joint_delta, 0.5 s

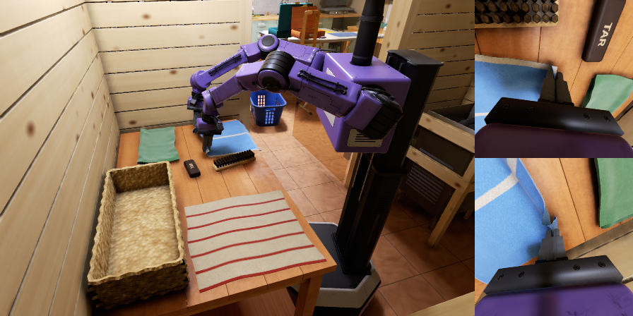R joints 106 27 45 62 -39 -65 125, 667 -254 839, 17 6 -98, 98 8 17, 3. L joints 114 -11 37 66 -30 -63 1, 585 -21 841, 17 6 -98, 93 33 19, 6. Torso joints 695. Base. Camera 408 941 1418, 4 -84 -54, -100 -5 0

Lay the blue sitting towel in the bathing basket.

R478490492483513493493517 L469501499485509503486514 B500500500
